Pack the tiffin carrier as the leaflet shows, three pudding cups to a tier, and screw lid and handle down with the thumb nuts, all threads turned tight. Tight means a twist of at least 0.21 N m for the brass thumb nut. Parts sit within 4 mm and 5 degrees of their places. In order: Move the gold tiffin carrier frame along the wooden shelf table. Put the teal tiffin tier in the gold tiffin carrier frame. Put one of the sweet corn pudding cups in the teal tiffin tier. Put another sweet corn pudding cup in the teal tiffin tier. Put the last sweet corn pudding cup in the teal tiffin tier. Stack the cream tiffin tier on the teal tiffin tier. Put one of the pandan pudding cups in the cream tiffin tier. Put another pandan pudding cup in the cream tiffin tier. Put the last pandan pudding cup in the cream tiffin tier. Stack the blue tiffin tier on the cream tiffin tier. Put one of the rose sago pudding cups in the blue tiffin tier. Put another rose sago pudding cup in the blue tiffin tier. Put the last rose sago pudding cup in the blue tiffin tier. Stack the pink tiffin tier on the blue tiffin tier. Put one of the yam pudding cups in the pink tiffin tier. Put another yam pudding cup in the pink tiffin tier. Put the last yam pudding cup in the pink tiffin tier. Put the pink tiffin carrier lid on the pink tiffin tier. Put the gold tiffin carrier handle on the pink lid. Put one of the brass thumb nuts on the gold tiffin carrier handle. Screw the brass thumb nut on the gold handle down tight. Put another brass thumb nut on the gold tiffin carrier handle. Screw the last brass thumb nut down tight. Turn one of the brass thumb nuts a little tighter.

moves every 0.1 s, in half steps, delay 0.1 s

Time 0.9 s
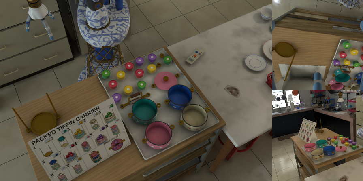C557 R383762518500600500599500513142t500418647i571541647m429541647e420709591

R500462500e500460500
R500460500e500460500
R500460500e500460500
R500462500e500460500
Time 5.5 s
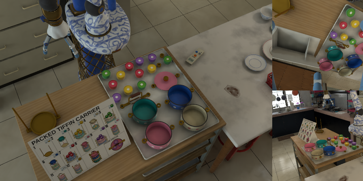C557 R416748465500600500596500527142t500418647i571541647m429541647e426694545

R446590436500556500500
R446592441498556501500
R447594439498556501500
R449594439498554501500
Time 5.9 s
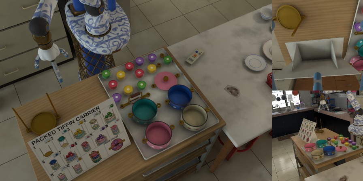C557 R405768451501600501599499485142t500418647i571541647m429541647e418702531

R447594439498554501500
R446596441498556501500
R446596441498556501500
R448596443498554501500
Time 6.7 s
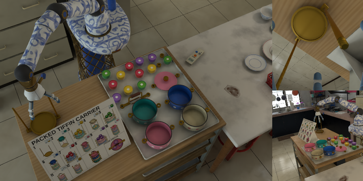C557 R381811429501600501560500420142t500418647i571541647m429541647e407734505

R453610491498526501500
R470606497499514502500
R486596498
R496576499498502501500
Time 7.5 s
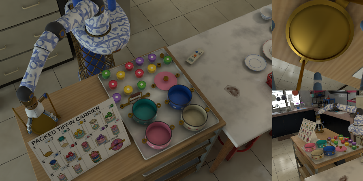C557 R374841428500600500549500413142t500418647i571541647m429541647e403751500

hold
R502514499
R503530497
R503534497
R502530499
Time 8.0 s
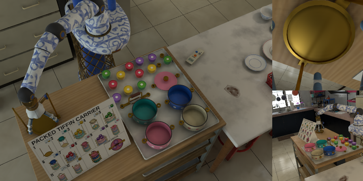C557 R375846428500600500549500413142t500418647i571541647m429541647e403754499

R500526500
R500522500
R500514500
hold
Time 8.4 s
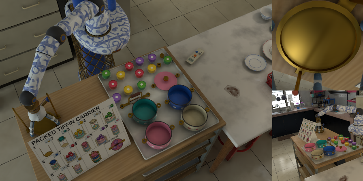C557 R375851428500600500549500413142t500418647i571541647m429541647e402757498

hold
Rt500503500i498499500m502499500
Rt500508500i493496500m507496500
Rt500510501i493496501m507496501
Rt500511503i485492504m514492504
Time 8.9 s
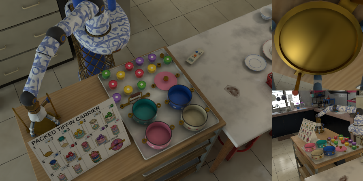C557 R375851428500600500549500413138t500423647i567539647m433538647e402757498

Rt500520504i471483505m527484505
Rt500529504i460476503m538478503
R500500500t500529503
R500490500
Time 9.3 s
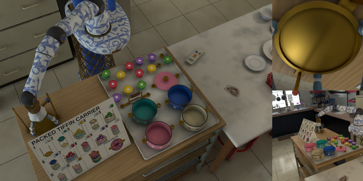C557 R375851428500600500550500413132t500425648i565538648m437536649e403756498

R500478500
R500466500
R500458500i462476502
R499468502
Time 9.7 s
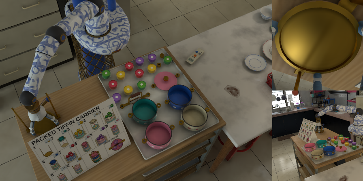C557 R375848427500600500549500413132t500425648i565538648m437536649e403754499

R499474502
R500478500
hold
R501486502
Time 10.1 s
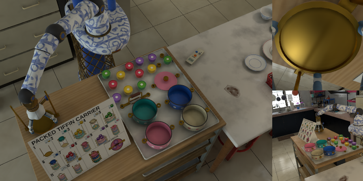C557 R375845427500600500549500413132t500425648i565538648m437536649e403753499

R501468502
R508448507i462475502m535481501
R540444520500508500500i461477502m537479501e510432517
R575450536500516500500
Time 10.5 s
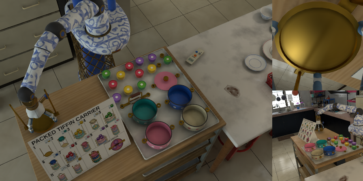C557 R376841428500600500549500413132t500425648i565538648m437536649e403749500

R597464547500518500500
R605476549500520500500
R606484549502522499500
R605486549502522499500
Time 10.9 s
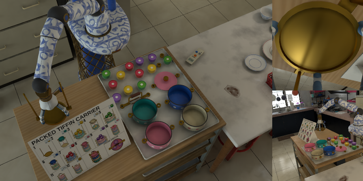C557 R398835438499600499535499406132t500425648i564538648m437536649e415726507

R605486549501520498500
R606486549501520498500
R606488551502520499500
R603494548502520499500
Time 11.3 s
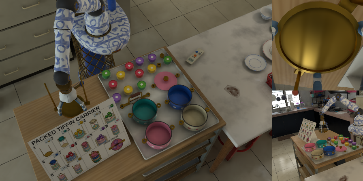C557 R421834448499600499520499402132t500425648i564538648m437535649e427716511

R592512543502518499500
R573530536501516498500
R542538520
R512532508
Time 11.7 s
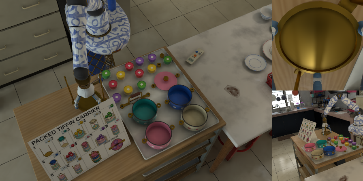C557 R439840457500600500507500400132t500425648i565538648m437535649e436715510

R499514502
hold
R500490500500500500500
R500490500
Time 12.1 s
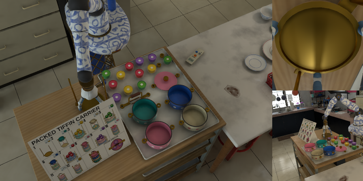C557 R439844457500600500507500400132t500425648i565538648m437536649e436717508

hold
R499490502
R501498502
R502508501
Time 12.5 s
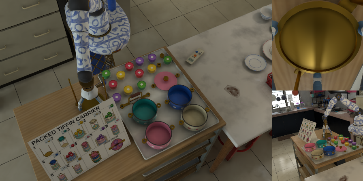C557 R439845457500600500507500400132t500425648i565538648m437536649e436718508

R502510501
R502506501
R499502502
R499500502
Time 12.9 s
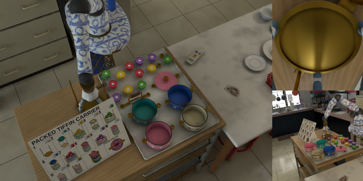C557 R440849457500600500507500400132t500425648i565538648m437536649e437720506

R499496502
hold
hold
hold
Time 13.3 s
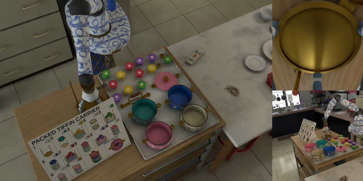C557 R440850457500600500507500400132t500425648i564538648m437536649e437720505

hold
hold
hold
R501488502
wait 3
R500498500t500514503i481488504m519490503
Rt500499500i500500501m500500501
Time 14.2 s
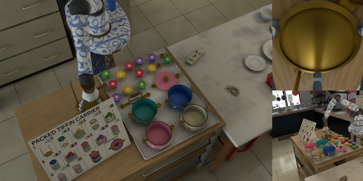C557 R440850457500600500507500400132t500425648i564538648m437536649e437720506

Ri501500500m499501500
Rt500499500i501501500m499501500
Rt500499500i501501500m499501500
Rt500498500
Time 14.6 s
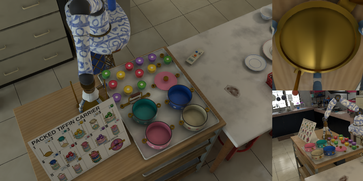C557 R440850457500600500507500400138t500422647i567540648m435537649e437720505

Rt500497500
Rt500498500
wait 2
R500492500t500501500
R500476500
R499466502t500499500i501500500m499501500
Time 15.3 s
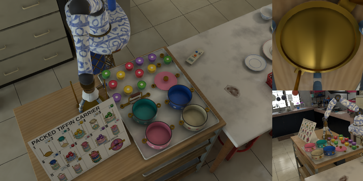C557 R440848457500600500507500400140t500420647i568540648m434538649e437719507

R499466502i502501500m497502499
R500474500i503501499m496502498
R500488500t500499499m497502498
Rm497502499
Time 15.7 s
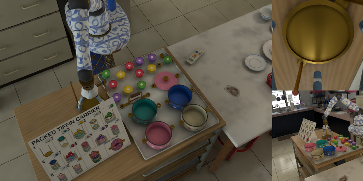C557 R440842457500600500507500400142t500419647i570541647m431539648e437716509

hold
hold
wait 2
R501500498
hold
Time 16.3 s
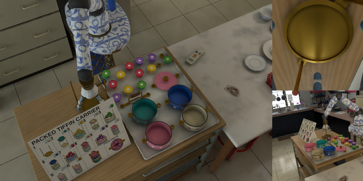C557 R440842457500600500507500400142t500418646i571541647m429541647e437716509

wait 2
Rt500503500i512507493m488507493
Rt500520506
Rt500524507
Rt500524506
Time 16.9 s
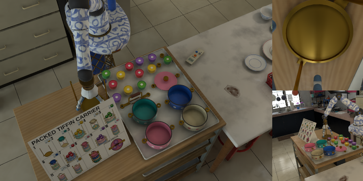C557 R440842457500600500507500400142t500429650i580546642m419546642e437716509

Rt500528502
Rt500530498
Rt500529496
Rt500527494
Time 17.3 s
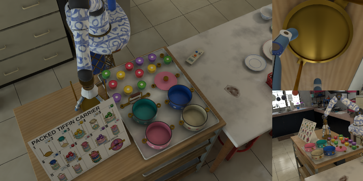C557 R440842457500600500507500400135t500464653i582548640m417548640e437716509

Rt500526491
Rt500525488
Rt500524485
Rt500522483
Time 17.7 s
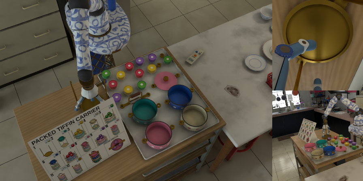C557 R440842457500600500507500400113t500497641i582548640m417548640e437716509

R500496500t500520480
R500476500t500517477
R501450502t500514476
R509420505500504500500t500509484
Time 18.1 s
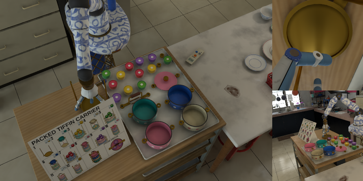C557 R440839457500600500507500400126t500522616i582548640m417548640e437713512

R518396503502508501500t500505493
R529386502502512499500t500502500
R539388503502516499500t500500503
R555400520502514501500t500500503
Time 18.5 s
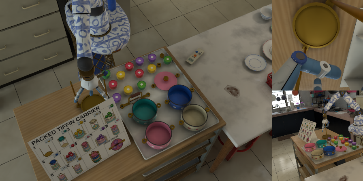C557 R445816457500600499499499400130t500529605i582548640m417548640e440703524

R571418535
R590448528502496501500
R604478509502488499500t500500501
R611506484502488499500
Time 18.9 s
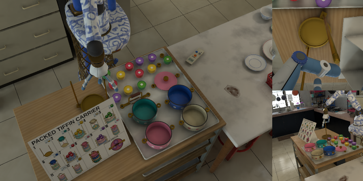C557 R461801463500600500498500400130t500529608i582548640m417548640e447698532

R616524467500490500500t500499505
R616542465500498500500t500497508
R614556473500504500500t500495510
R612564480500506500500t500493513
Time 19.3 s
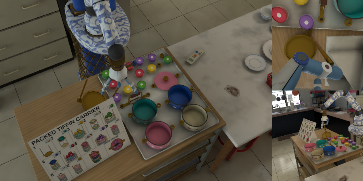C557 R485806457500600500501500400131t500530608i582548640m417548640e457707521

R609566484500508500500t500493512
R596576486500508500500
R578582489499508498500t500497505
R548572493t500502499e529548471
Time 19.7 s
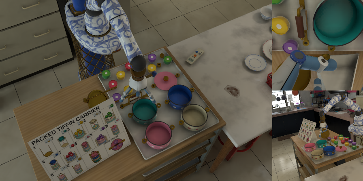C557 R505819454499600501496501400128t500524618i582548640m417548640e467717514

R520554497t500504495e512532479
R504530499498500499500e505514489
hold
hold
